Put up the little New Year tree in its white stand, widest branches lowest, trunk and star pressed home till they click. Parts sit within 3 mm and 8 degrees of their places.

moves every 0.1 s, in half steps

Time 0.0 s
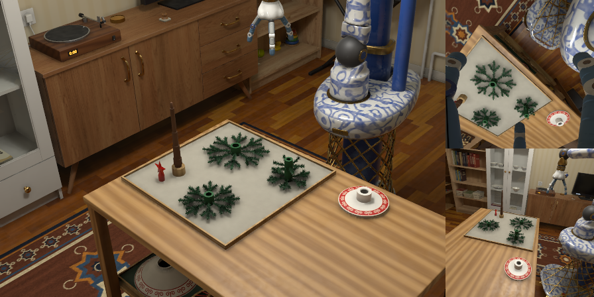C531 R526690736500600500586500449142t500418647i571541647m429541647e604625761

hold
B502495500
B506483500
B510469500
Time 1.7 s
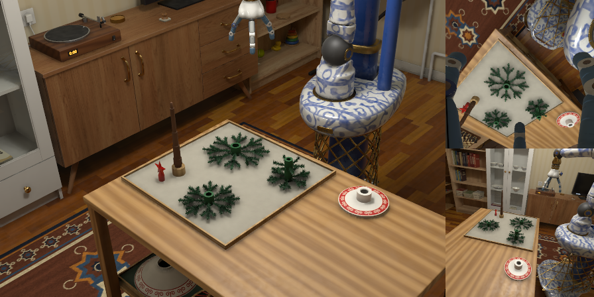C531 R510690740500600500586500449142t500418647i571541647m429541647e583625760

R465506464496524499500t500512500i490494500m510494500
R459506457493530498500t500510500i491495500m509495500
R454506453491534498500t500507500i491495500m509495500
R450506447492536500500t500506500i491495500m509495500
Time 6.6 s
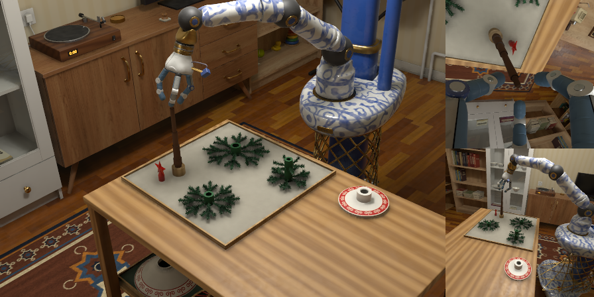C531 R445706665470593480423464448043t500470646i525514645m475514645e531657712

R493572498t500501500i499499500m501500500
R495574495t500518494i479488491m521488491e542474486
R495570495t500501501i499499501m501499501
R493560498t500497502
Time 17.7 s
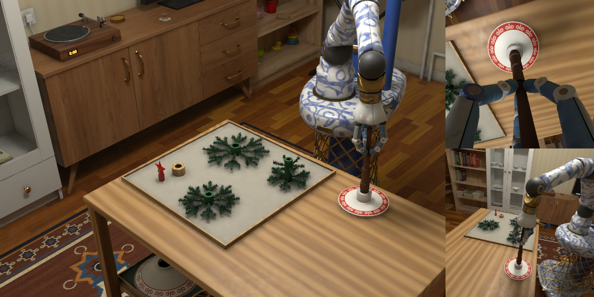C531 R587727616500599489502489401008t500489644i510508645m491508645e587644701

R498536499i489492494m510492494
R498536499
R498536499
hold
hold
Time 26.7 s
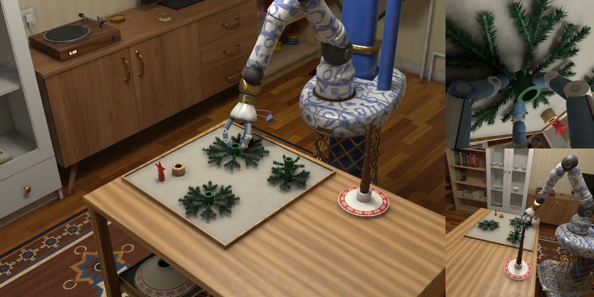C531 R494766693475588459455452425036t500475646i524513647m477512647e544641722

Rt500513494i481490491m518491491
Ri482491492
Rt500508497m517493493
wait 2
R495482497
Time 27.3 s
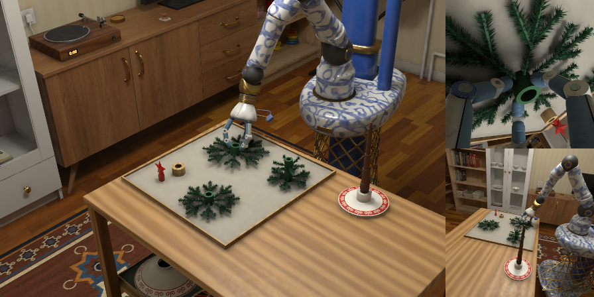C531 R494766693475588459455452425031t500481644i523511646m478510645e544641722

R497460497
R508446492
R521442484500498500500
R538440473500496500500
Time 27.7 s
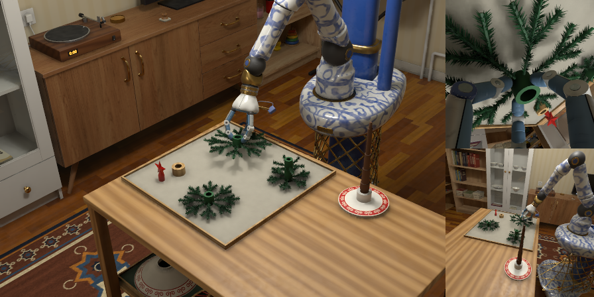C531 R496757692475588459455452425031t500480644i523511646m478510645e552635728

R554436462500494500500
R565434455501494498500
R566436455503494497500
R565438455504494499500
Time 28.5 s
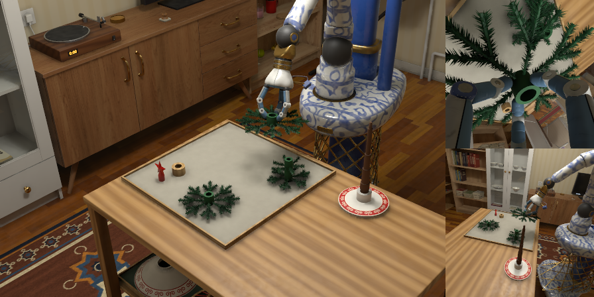C531 R526726673479589459462454420030t500480644i523511646m478510645e577625750

R567434457499494498500
R567434457501494498500
R566432455501494498500
R566432455501494498500
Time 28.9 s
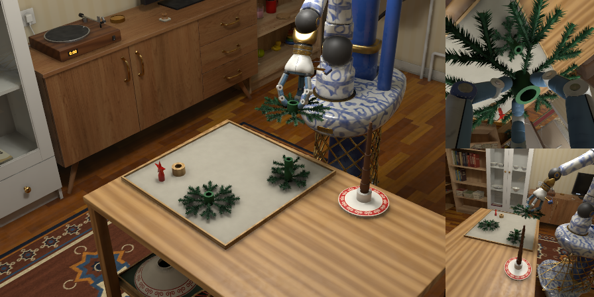C531 R539713665481589459465454418030t500480644i523511646m478510645e581625758

R568432454501492498500
R570436452501492498500
R569440450501492498500
R570446444501494498500
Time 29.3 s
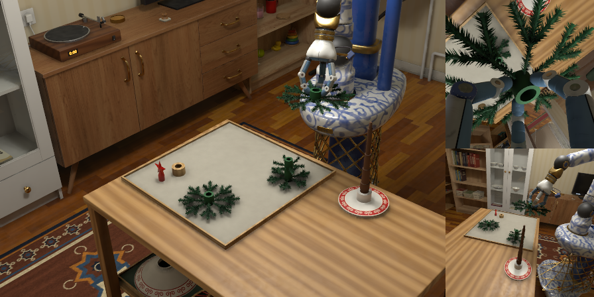C531 R557696654483590459469456416030t500480644i523511646m478510645e582625757

R572456437501494498500
R572468429501492498500
R570478421499492498500
R567492417499492498500
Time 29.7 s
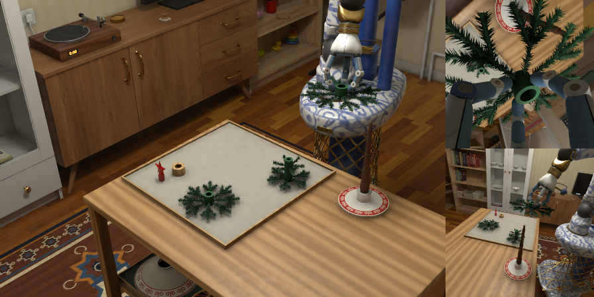C531 R573688640486590459472457414030t500480644i523511646m478510645e582625746

R560504417501494498500
R551514422499494498500
R541518431500494500500
R530516450
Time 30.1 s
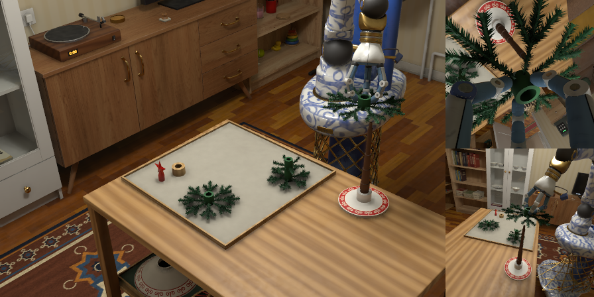C531 R583689625488591459475458413030t500480644i523511646m478510645e582628730

R518514466
R505510482
R498506494499498498500
hold
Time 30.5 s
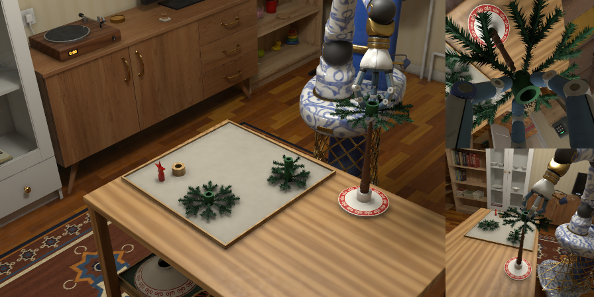C531 R588691619489591459476458412030t500480644i523511646m478510645e583630725

hold
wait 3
R494504500
hold
hold
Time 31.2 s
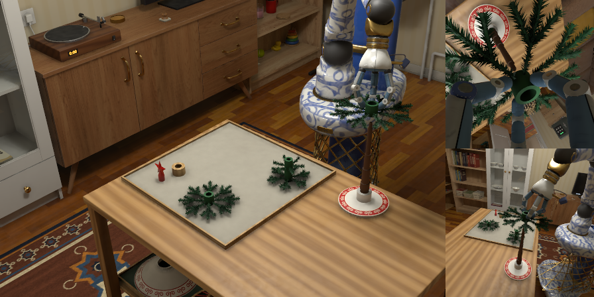C531 R587691619489591459477458413030t500480644i523511646m478510645e583630726

hold
R498518499502500499500t500509496i483494493m517495493
R498534499504500501500
R498544499
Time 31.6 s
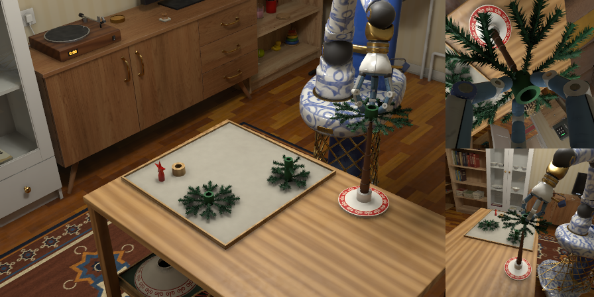C531 R588695619488591461477459412030t500481644i523511646m478510645e583630725

R496542499
R496540499
R496542499
R496548499
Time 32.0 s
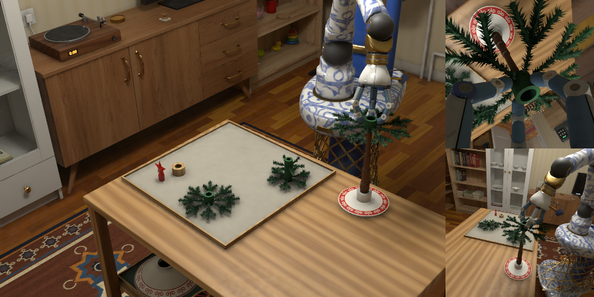C531 R588704619488591461477459412030t500481644i523511646m478510645e583631723

R496556499
R496568499
R496576499
R496574501
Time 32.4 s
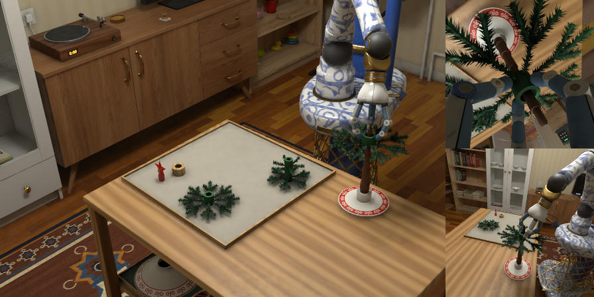C531 R587718619488591461477459412030t500481644i523511646m478510645e583632720

R496568501
R496562499
R496558499
R496552499
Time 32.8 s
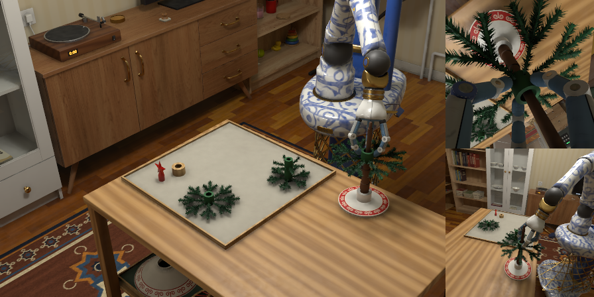C531 R587731619489591461477459412030t500481644i523511646m478510645e583634715

R496544499
R496538499
R496530499
R496518501
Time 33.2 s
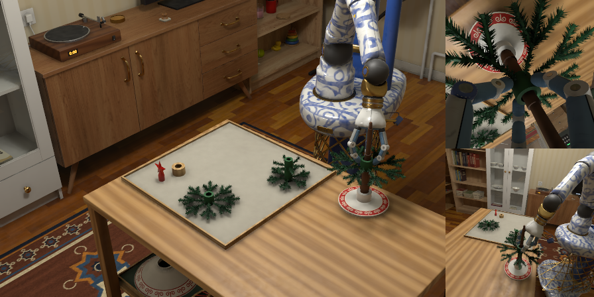C531 R587736619489591460477459412030t500482644i523512646m478511645e583636712

hold
Rt500506497i483491493m518492492
hold
R495510497
R496502499
R498494501
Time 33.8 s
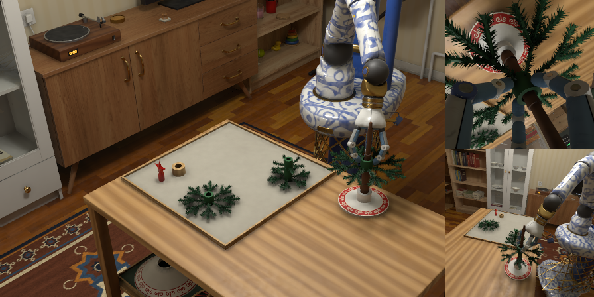C531 R588736619489591461477459412030t500482644i523512646m478510645e583636712

hold
R499498502i482493493m518495493
R496506501
R496510499
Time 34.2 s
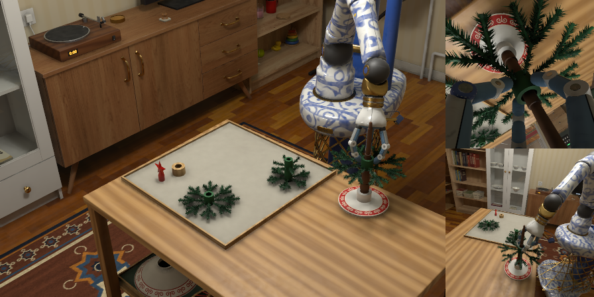C531 R588736620489591461477459412030t500481644i524511646m478510646e584636713

R496512499
R496512499
hold
hold
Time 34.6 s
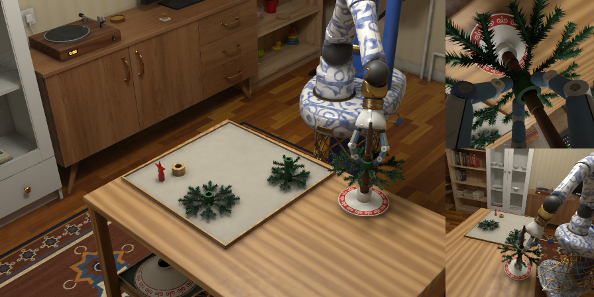C531 R588738619489591461477459412030t500481644i524511646m478510646e584636712

hold
R498520501
R498538499502500499500
R498546499
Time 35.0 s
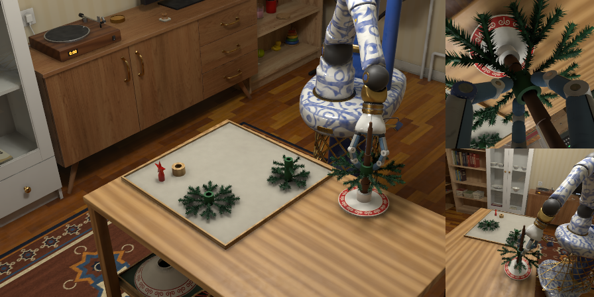C531 R588742619489591461477459412030t500481644i524512646m478510646e584637710

R498544499502500499500
R496536499
R496526499
R496514501
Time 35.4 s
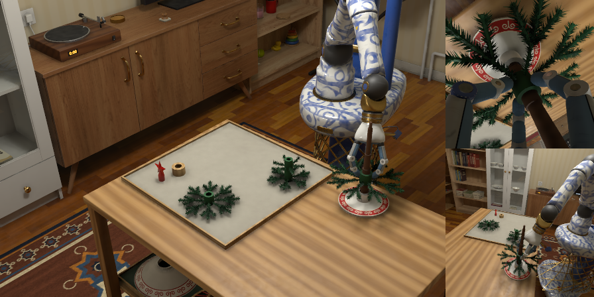C531 R588749619488592462477460411030t500481644i524512646m478510646e585640706

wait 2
Rt500505498i486495495m514495494
Rt500502499i495498498m505498498
Rt500499500i501500500m499500500
R498504499501502498500t500498500i501501500m499501500
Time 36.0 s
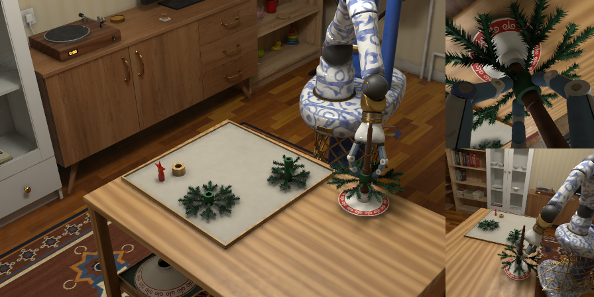C531 R588749620489592462477460411032t500481644i525512646m477511646e585640706

Rt500497500i501501500m499501500
R496500499i502501500m499501500
R497486505t500491501i505503500m496503500
R499470513t500484502i507505500m492506500
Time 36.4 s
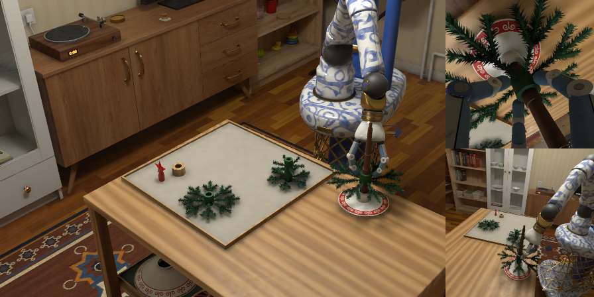C531 R588748620489592462476460411038t500478644i527514646m475512646e585639707

R502460522500498500500t500487502i505504500m494506500
R505458532t500492502i502503500
R509456547
R508454558
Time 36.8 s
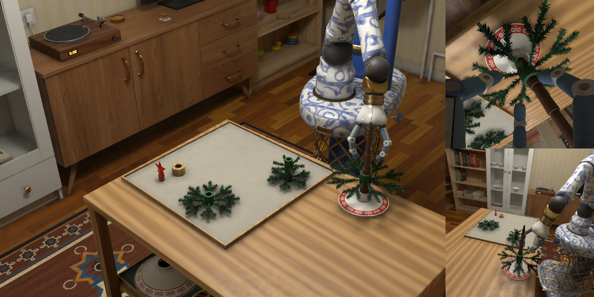C531 R590738627489592461477460411056t500464646i531518646m469518646e585633717

R475460554502502499500
R438472540
R409488517502504499500
R396500497500504500500
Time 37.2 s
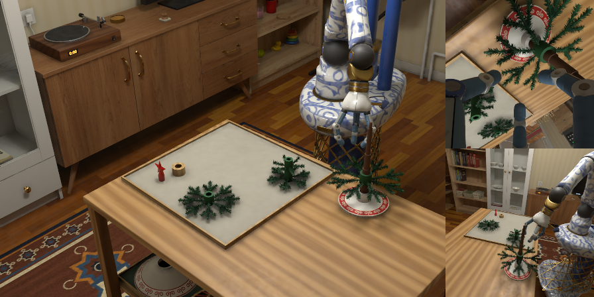C531 R578731636488592462475460412056t500464646i531518646m469518646e582629727

R389506487500504500500
R387508487500504500500
R387508487500504500500
R387508489500504500500
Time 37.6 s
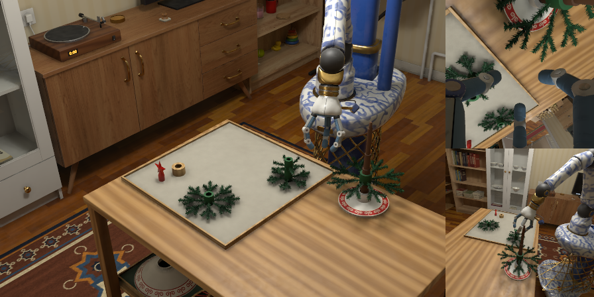C531 R555732633487592462472460413056t500464646i531518646m469518646e574631724

R387512489500506500500
R387514489
R387516489498504501500
R389518489498504501500
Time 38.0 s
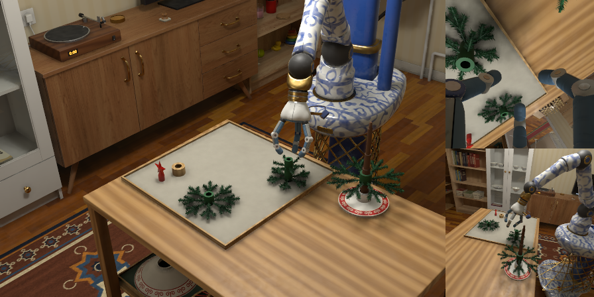C531 R532735631487591462469459414056t500464646i531518646m469518646e564635719

R391522488499504502500
R391524488499504502500
R392526490498506501500
R389528489
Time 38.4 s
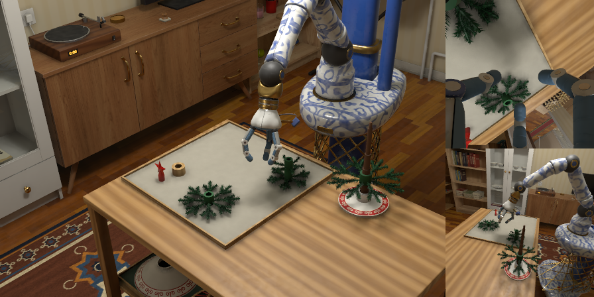C531 R512739629485591462467459415056t500464646i531518646m469518646e551642714

R391530488498504501500
R394532490498504501500
R395532489499504502500
R395532487499504502500
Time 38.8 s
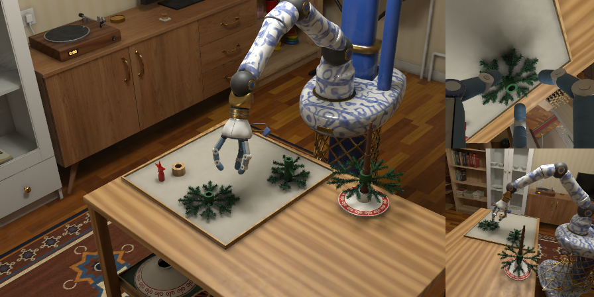C531 R487745627484591462465458416056t500464646i531518646m469518646e538653710

R406530489498504501500
R421524491498504501500
R440518492
R459514493
